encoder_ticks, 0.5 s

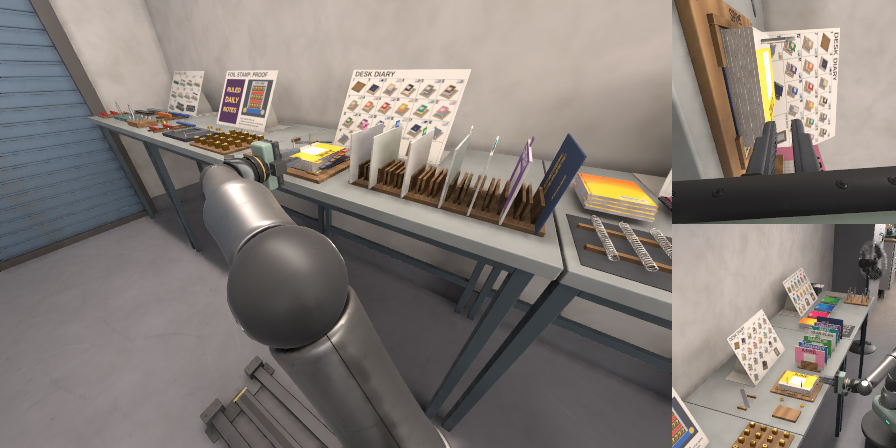R joints -59 26 -36 80 100 -67 12, 646 154 67, 73 -69 0, 0 1 100, 14. Torso joints 76. Base. Head -9 34. Camera 20 137 256, 82 -12 -56, -15 -99 0
1373,2344,1643,2963,3186,1281,2188,14,76,0,0,2048,1950,2435

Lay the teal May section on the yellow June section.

1344,2181,1659,3162,3079,1244,2042,16,76,0,0,2048,1950,2436
